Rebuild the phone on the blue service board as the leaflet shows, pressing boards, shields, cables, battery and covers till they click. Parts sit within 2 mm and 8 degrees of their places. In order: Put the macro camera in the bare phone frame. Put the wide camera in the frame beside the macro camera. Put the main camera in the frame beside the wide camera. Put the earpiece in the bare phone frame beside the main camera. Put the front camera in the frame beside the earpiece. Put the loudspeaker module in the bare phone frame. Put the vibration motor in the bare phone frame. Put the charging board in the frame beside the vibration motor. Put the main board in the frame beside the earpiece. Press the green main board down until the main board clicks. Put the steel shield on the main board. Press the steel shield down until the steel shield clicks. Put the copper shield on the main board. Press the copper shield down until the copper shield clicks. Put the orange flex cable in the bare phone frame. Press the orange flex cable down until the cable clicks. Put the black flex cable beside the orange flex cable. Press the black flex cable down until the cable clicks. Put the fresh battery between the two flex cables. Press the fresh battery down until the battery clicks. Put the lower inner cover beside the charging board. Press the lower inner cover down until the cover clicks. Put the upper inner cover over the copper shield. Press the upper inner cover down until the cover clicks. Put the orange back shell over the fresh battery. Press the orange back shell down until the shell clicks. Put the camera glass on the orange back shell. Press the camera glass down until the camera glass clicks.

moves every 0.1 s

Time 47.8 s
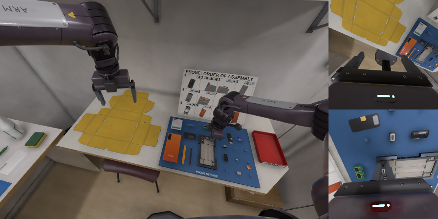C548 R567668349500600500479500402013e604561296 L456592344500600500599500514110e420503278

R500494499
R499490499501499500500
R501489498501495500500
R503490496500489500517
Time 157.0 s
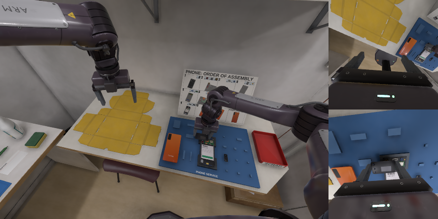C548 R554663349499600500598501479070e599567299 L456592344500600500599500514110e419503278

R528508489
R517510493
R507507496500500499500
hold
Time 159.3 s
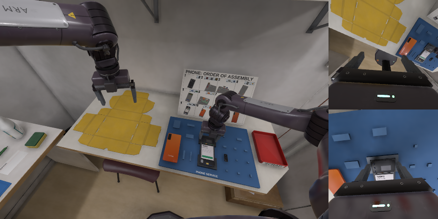C548 R561667347500600500598500478075e604567295 L456592344500600500599500514110e420503278

hold
hold
hold
hold
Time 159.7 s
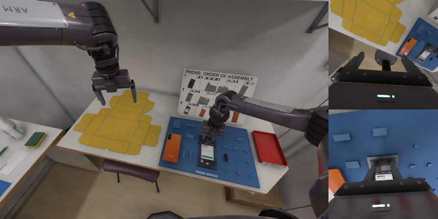C548 R561666347500600500598500478040e604567295 L456592344500600500599500514110e420503278

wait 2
R499499498
R499500496
R499502494
R499505495
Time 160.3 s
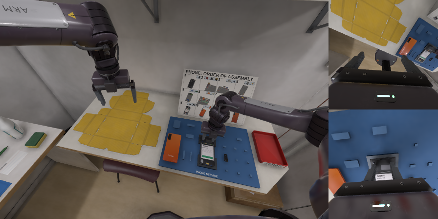C548 R561667346500600500598500478040e605567295 L456592344500600500599500514110e420503278

R499507498
R499511499
R499515499
R499515499
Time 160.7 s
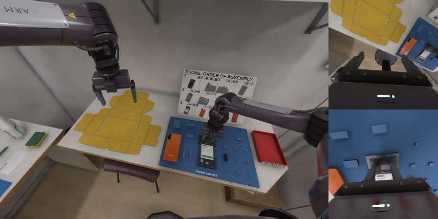C548 R561668348500600501598500478040e604568297 L456592345500600500599500514110e420503280

hold
hold
R500515498
R500513498
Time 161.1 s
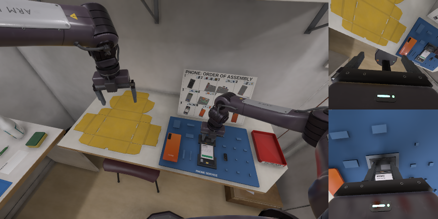C547 R561668348500600501598500478040e604568297 L456592346500600500599500514110e420503280

R500502498
R498491498
R492487497
R484488495500500500540
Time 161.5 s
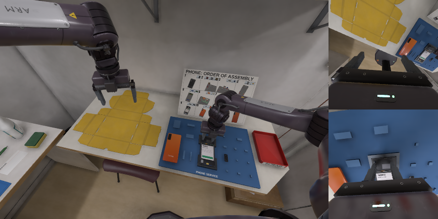C548 R559665346500600500598500478040e604566294 L456592344500600499599500514110e420503277

R471492491500500500540
R459495490501499500540
R452498490500499500540
R449499490500500500540
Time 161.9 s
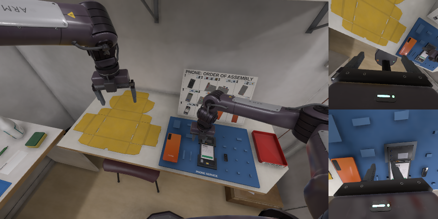C548 R543663343500600500598500479052e598569300 L456591344500600500599500514110e420503278

R448499489500500500533e466504520
R448500489e463498521
R451501490e462499519
R457503490
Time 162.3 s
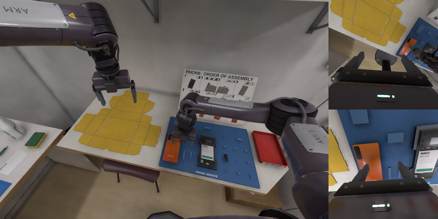C548 R521664338500600500598500479085e583569308 L456592344500600500599500514110e420503278

R468505492
R480508494
R491505497
hold
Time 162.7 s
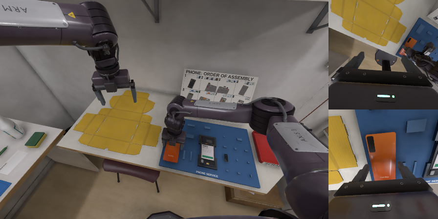C548 R511666336500600500598500479085e575572310 L456592344500600500599500514110e420503278

hold
hold
hold
hold
R500500499
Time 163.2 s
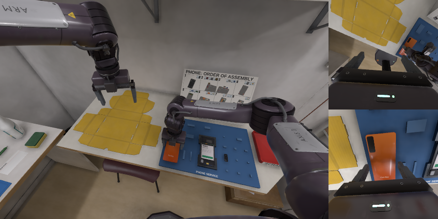C548 R511666336500600500598500479085e575572310 L456592344500600500599500514110e420503278

hold
hold
hold
R500503500
R500506501
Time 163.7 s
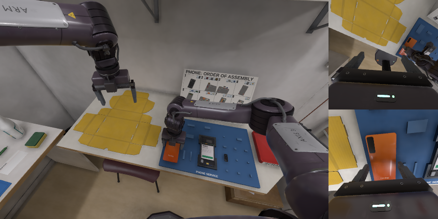C548 R511668336500600500598500479085e575572310 L456592344500600500599500514110e420503278

R501506500
R501504500
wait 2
R500499498500500500489
hold
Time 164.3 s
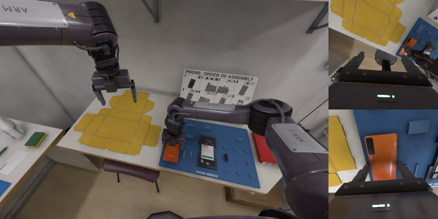C548 R511669337500600500598500479085e575573310 L456592344500600500599500514110e420503278

R500499499
hold
hold
hold
hold
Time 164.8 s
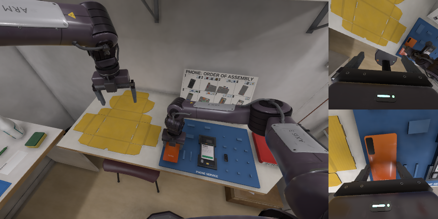C548 R511669337500600500598500479076e575573310 L456592344500600500599500514110e420503278

R500495499
R501490499
R506488498
R514487497e510488500
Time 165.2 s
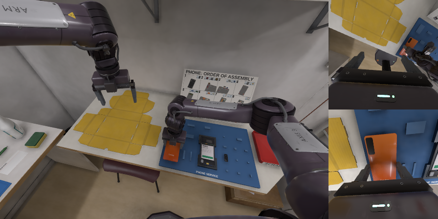C548 R512666337500600500598500479076e576571310 L456592344500600500599500514110e420503278

R527489496e519483498
R538493495e529487492
R544497493e533492487
R548498494
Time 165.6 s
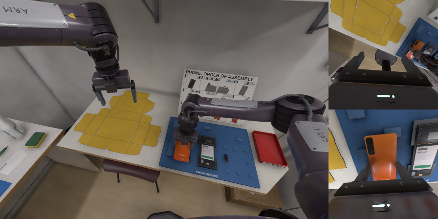C548 R527663335500600500598500479076e589566306 L456592344500600500599500514110e420503278

R549499494
R547500494
R544502493
R539503494
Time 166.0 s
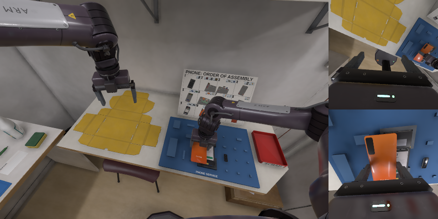C548 R548664333499600500598501479076e605563296 L456592344500600500599500514110e419503278

R529506496
R519508497500501499500
R508506498
hold
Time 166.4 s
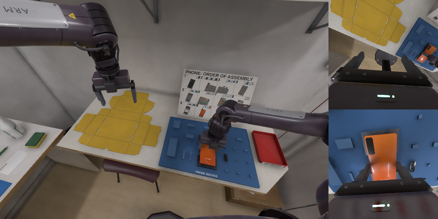C548 R557667332500600500598500478076e609563291 L455592344500600500599500514110e419503278

R499499499
hold
hold
hold
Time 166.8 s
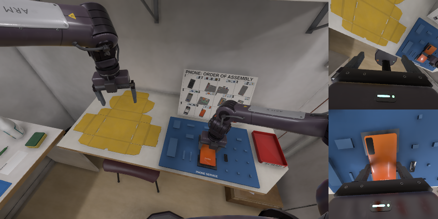C548 R558667332500600500598500478076e609563291 L456592344500600500599500514110e420503278

hold
hold
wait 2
R499501499500499500500
R499502499
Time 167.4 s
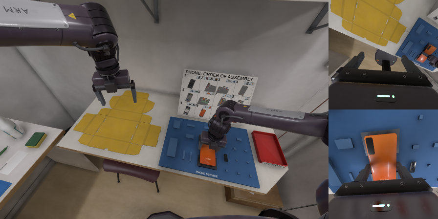C548 R558667332500600500598500479076e609563291 L456592344500600500599500514110e420503278

R499502498
R499502499500500500504
hold
hold
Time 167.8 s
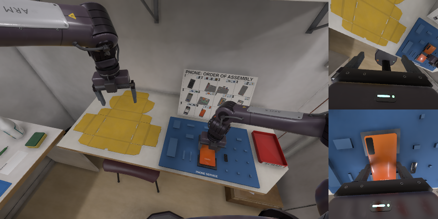C548 R557668332500600500598500479080e609564292 L456592344500600500599500514110e420503278

hold
hold
R500496498
R500493498500500500466
R499495499
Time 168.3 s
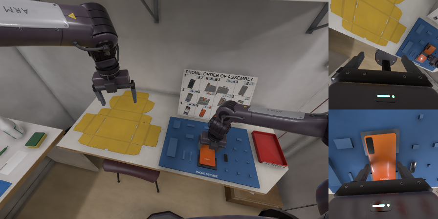C548 R558667332500600500598500479080e609563291 L456592344500600500599500514110e420503278

R499498499
hold
hold
hold
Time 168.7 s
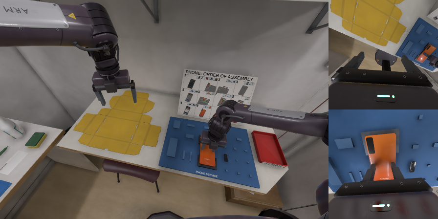C548 R558667332500600500598500479046e609563291 L456592344500600500599500514110e420503278

hold
R499500499
R499502499
R499505498
R499507498
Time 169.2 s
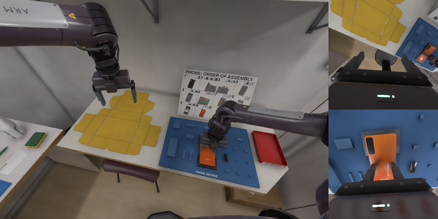C548 R558667332500600500598500479046e609563292 L456592344500600500599500514110e420503278

R499511498
R500516498
R500516498
hold
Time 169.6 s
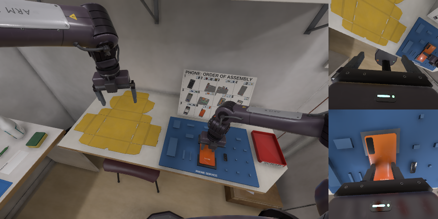C547 R558668334500600501598500479046e609564294 L456592345500600500599500514110e420503280

hold
hold
R500503498
R501491498
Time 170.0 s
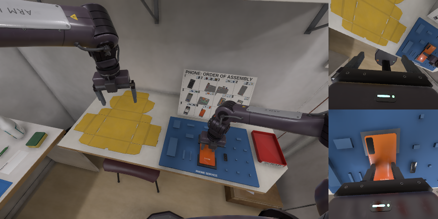C548 R558668333500600500598500479046e609564293 L456592345500600500599500514110e420503280

R505488496
R512489492501500500479
R522492486
R531495482
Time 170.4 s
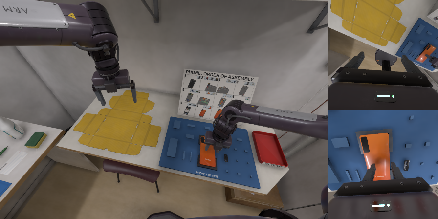C548 R563664329500600500598500479039e614561286 L456592344500600500599500514110e420503278

R536500482
R535504484
R526508488
R516511491
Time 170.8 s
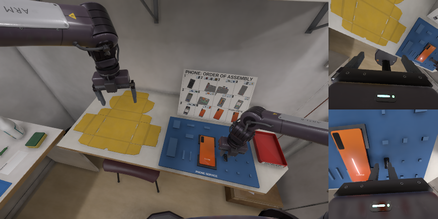C548 R578666323500600500598500479025e621559275 L455592345500600500599500514110e419503279

R507507495
hold
hold
hold
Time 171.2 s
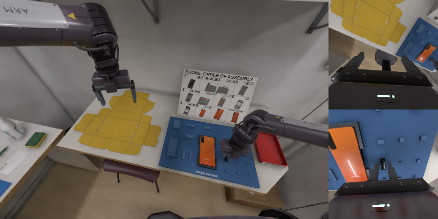C548 R580668322500600500598500479025e622559274 L455592345500600500599500514110e419503278

hold
hold
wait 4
R498499499
hold
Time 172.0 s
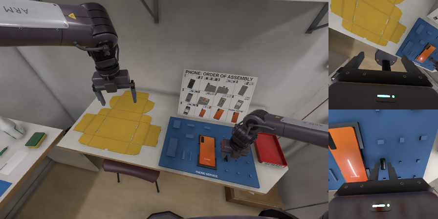C548 R580668322500600500598500479025e622559274 L455592345500600500599500514110e419503278

hold
hold
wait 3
R499503499
R499506499
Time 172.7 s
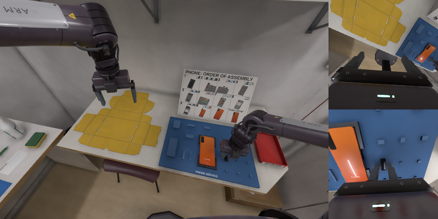C548 R579669322500600500598500479025e621559275 L455592345500600500599500514110e419503278

R499505499
R499503499500500500489
hold
hold
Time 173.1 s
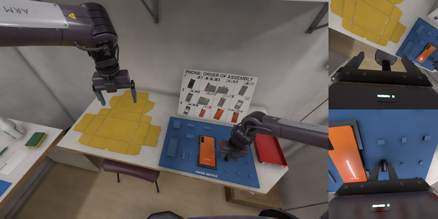C548 R579670322500600500598500479021e621560275 L455592345500600500599500514110e419503278

hold
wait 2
R500498499
R500495499
R498490500
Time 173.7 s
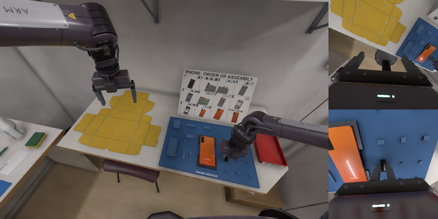C548 R580669322500600500598500479016e621560275 L455592345500600500599500514110e419503278

R492487506
R484485514
R472488526
R462492537
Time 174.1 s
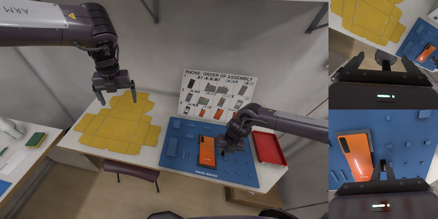C548 R573664329500600500598500479016e617560281 L455592345500600500599500514110e419503279

R457498541e463507546
R458502539
R469505529
R480507517
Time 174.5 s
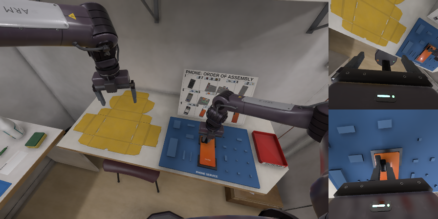C548 R556665345500600499598500479016e603564297 L456592344500600500599500514110e420503278

R491504506
R498501500
hold
hold
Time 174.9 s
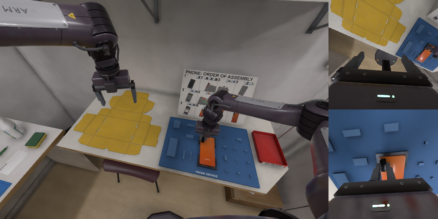C548 R554666347500600500598500479016e600565299 L456592344500600500599500514110e419503278

hold
hold
hold
hold
hold
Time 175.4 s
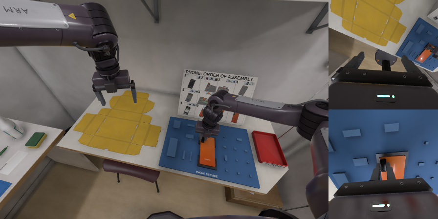C548 R554667347500600500598500479016e600565299 L456592344500600500599500514110e420503278

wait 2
R500500499
R500501499
R499501498500500500505
R499500498
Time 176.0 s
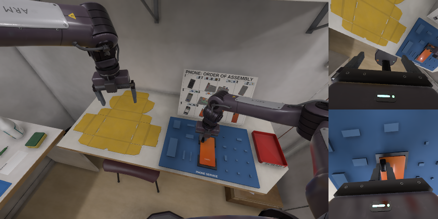C548 R554667347500600500598500479016e600565299 L456592344500600500599500514110e420503278

hold
hold
hold
hold
hold
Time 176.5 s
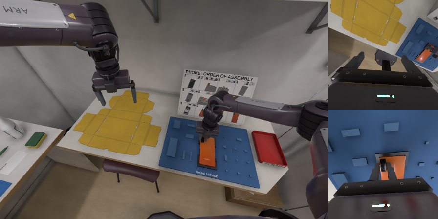C548 R554667347500600500598500479021e600565299 L456592344500600500599500514110e420503278

R499497499
R499494499500500500479
hold
hold
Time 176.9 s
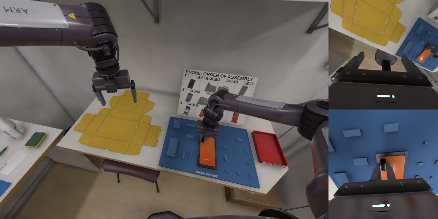C548 R554666347500600500598500479010e600564299 L456592344500600500599500514110e420503278

hold
hold
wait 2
R500500499
R500502499
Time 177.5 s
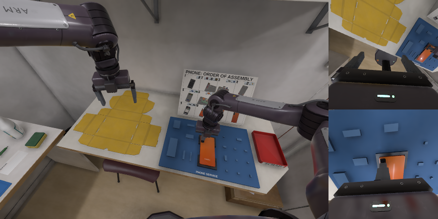C548 R554666347500600500598500479000e600565299 L456592344500600500599500514110e420503278

R499505499
R499507499
R499511498
R500515498
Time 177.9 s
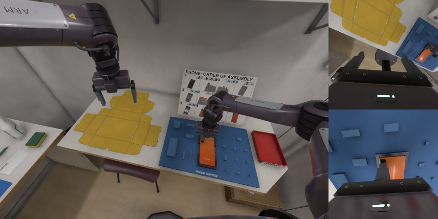C548 R554668348500600500598500479000e600565300 L456592345500600500599500514110e420503279

R499515498
hold
hold
R500502498
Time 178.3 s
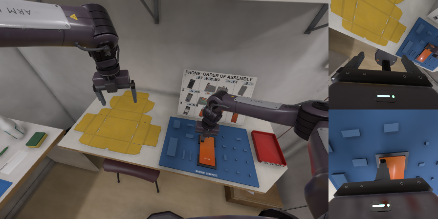C548 R554667349500600500598500479000e599566301 L456592345500600500599500514110e420503280

R500490498500500500540
R499483496500500500540
R498478493501500500540
R497470487500500500540
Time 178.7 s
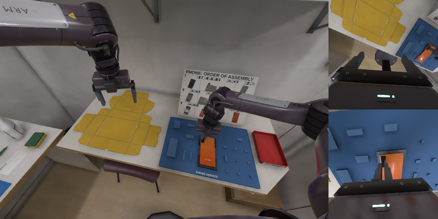C548 R554660345500600500598500479013e602563298 L456592344500600500599500514110e420503277

R497461485500500500540
R496458485500500500540e508480496
R496461486500500500540e505472499
R497471490500500500540e503474499
